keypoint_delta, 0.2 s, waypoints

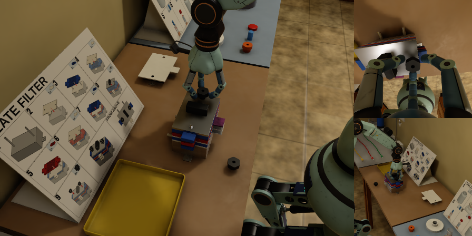R 75 577 664, -1 100 0, 83 0 56, 39, tips 0 -28 146, 24 14 147, -24 14 147. Camera 707, 0 72 69, 100 0 0

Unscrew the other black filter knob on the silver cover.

R500500500505501516495500483t500507500i492495499m502499499
